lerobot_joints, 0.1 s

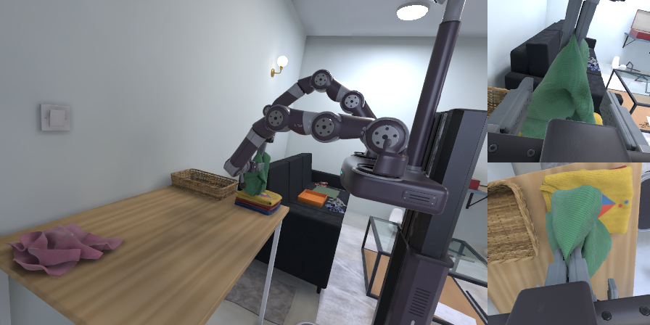R joints 2 41 7 85 1 41 88, 568 -185 278, 9 0 -100, -100 0 -9, 7. L joints -9 88 -13 73 -85 -82 31, 562 -93 240, -1 -100 -7, -100 0 1, 85. Torso joints 821. Base. Camera 181 969 463, 37 -91 -19, -91 -40 14
{"right_j1.pos": 1.5, "right_j2.pos": 41.5, "right_j3.pos": 6.5, "right_j4.pos": 84.9, "right_j5.pos": 1.3, "right_j6.pos": 41.2, "right_j7.pos": 87.7, "right_grip.pos": 7, "left_j1.pos": -8.5, "left_j2.pos": 88.3, "left_j3.pos": -13.2, "left_j4.pos": 73.3, "left_j5.pos": -85.4, "left_j6.pos": -81.7, "left_j7.pos": 31.1, "left_grip.pos": 91, "t1.pos": 821.3, "forward.pos": 0.0, "left.pos": 0.0, "turn_left.pos": 0.0}

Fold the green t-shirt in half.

{"right_j1.pos": 1.6, "right_j2.pos": 41.5, "right_j3.pos": 6.5, "right_j4.pos": 84.9, "right_j5.pos": 1.3, "right_j6.pos": 41.2, "right_j7.pos": 87.7, "right_grip.pos": 6, "left_j1.pos": -10.6, "left_j2.pos": 91.7, "left_j3.pos": -13.2, "left_j4.pos": 69.0, "left_j5.pos": -81.7, "left_j6.pos": -84.0, "left_j7.pos": 31.8, "left_grip.pos": 91, "t1.pos": 821.3, "forward.pos": 0.2, "left.pos": 0.0, "turn_left.pos": 0.0}
